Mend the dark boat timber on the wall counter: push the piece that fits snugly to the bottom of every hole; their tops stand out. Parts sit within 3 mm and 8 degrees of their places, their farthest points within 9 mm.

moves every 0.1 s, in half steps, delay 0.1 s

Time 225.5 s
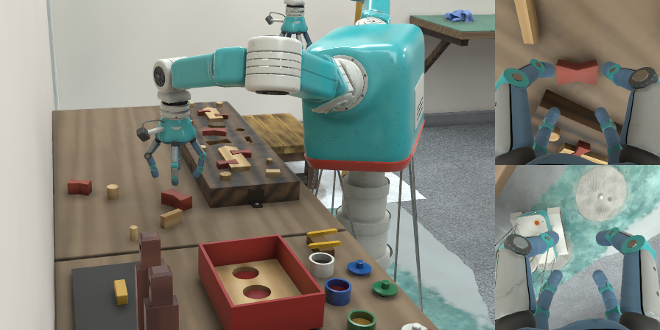C521 R534604768501600500595499531060t500464623i536500623m500537623r463500624e608555791 L461633574500600500400500494065t500540623i539500623m500461623r461500623e515560520

L502552496t500495500i496500500m500505500r505500500
L502542496t500495500i496500500e448538515
L502528496t500495500i496500500m500504500r505500500
L502512498t500495500i496500500m500504500r504500500
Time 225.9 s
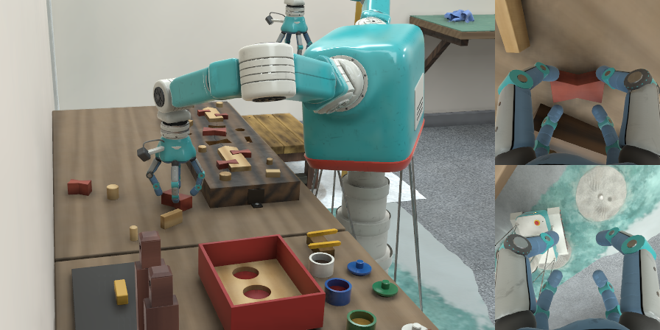C521 R534604768501600500595499531060t500464623i536500623m500537623r463500624e608555791 L461642574500600500400500494056t500535623i535500623m500466623r465500623e512563521

Lt500495500i496500500m500504500r504500500
Lt500495500i496500500m500504500r504500500
Lt500495500i496500500m500504500r504500500
Lt500499500i496500500m500504500r504500500
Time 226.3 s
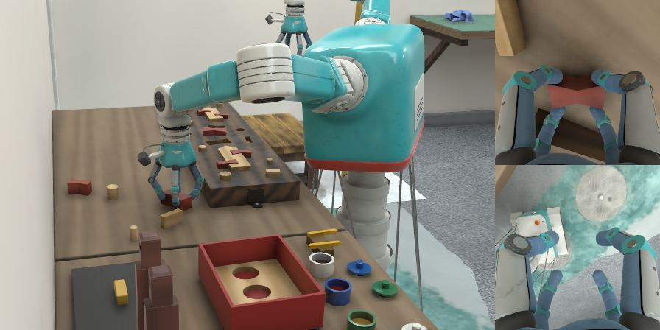C521 R534604768501600500595499531060t500464623i536500623m500537623r463500624e608555791 L461643574500600500400500494046t500529623i531500623m500470623r469500623e512563521

Lt500501500i496500500m500499500r505500500
Li496500500m500499500r505500500
Li495500500r506500500
Lt500497499i497500499m500503499r504500498
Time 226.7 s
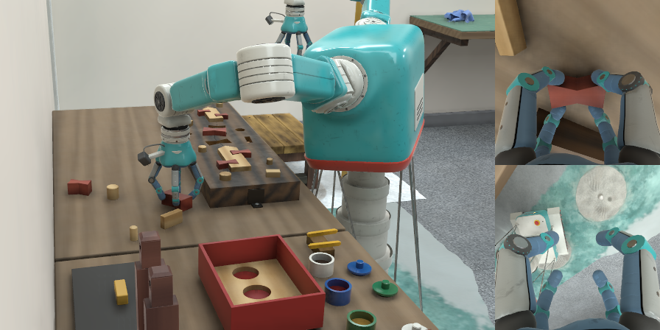C521 R534604768501600500595499531060t500464623i536500623m500537623r463500624e608555791 L461643574500600500400500494047t500530623i528500623m500470623r472500624e512563521

Lt500483493i477500490m500523491r524500489
Lt500471485i462500476m500539477r538500475
L502486496t500467479i457500467m500543468r544500466
L502466498t500468480i458500468m500541469r542500467
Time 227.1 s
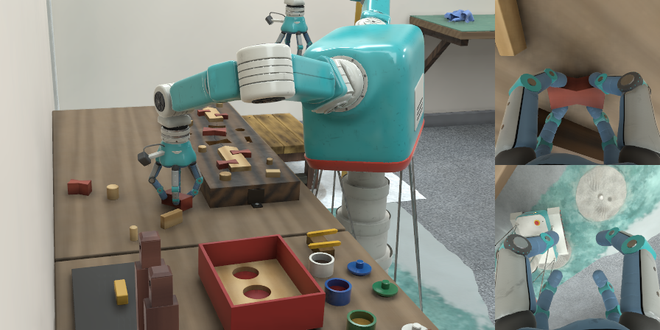C521 R534604768501600500595499531060t500464623i536500623m500537623r463500624e608555791 L461642574500600500400500494038t500526622i525500622m500474622r475500622e512562521

L504442504502506500500t500469481
L506424517502514500500
L512428539500532502500
L520446564500552502500
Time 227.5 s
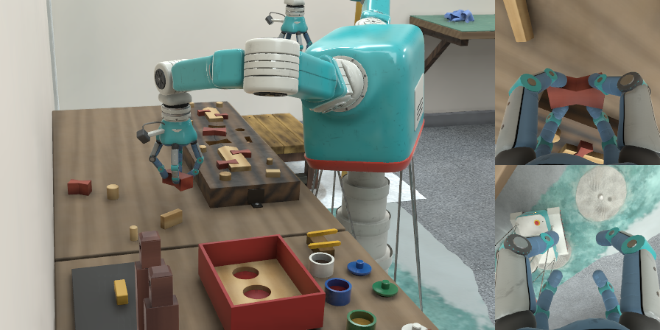C521 R534604768501600500595499531060t500464623i536500623m500537623r463500624e608555791 L462628578500600500400500506038t500526622i525500622m500475622r475500622e514560521

L525466581500564500500
L524482583500566500500
L524494585502566500500
L524498585502566500500
